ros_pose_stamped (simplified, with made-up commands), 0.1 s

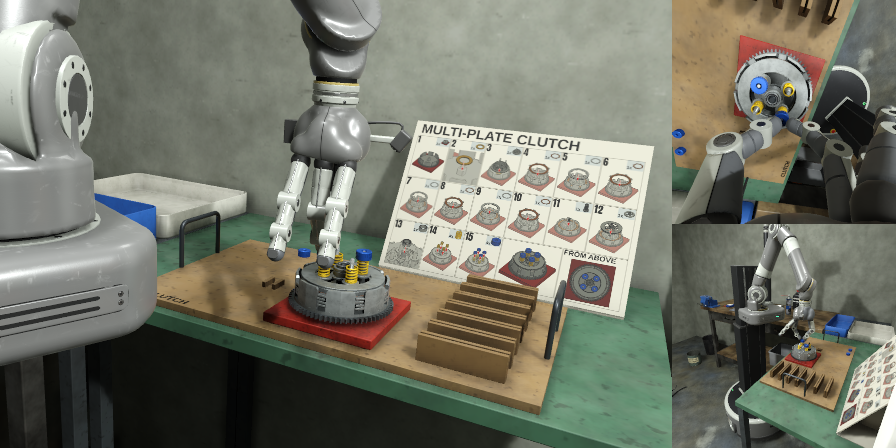R 462 46 135, 0 0 -100, -82 -57 0, 5, tips 0 -15 176, 30 119 162, 0 13 178, -30 119 162. Camera -69 -545 360, 66 71 -25, 74 -66 7
pose: {position: {x: 0.4617, y: 0.0460, z: 0.1346}, orientation: {x: 0.885, y: -0.466, z: 0.001, w: 0.002}}
gripper: {position: 0.0047}
thumb: {thumb_x: 0.0000, thumb_y: -0.0150, thumb_z: 0.1757}
index: {index_x: 0.0303, index_y: 0.1190, index_z: 0.1618}
middle: {middle_x: 0.0000, middle_y: 0.0130, middle_z: 0.1778}
ring: {ring_x: -0.0303, ring_y: 0.1191, ring_z: 0.1618}

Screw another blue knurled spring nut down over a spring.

pose: {position: {x: 0.4627, y: 0.0457, z: 0.1344}, orientation: {x: 0.968, y: -0.251, z: 0.001, w: 0.002}}
gripper: {position: 0.0057}
thumb: {thumb_x: 0.0000, thumb_y: -0.0151, thumb_z: 0.1757}
index: {index_x: 0.0303, index_y: 0.1243, index_z: 0.1570}
middle: {middle_x: 0.0000, middle_y: 0.0140, middle_z: 0.1780}
ring: {ring_x: -0.0303, ring_y: 0.1244, ring_z: 0.1570}
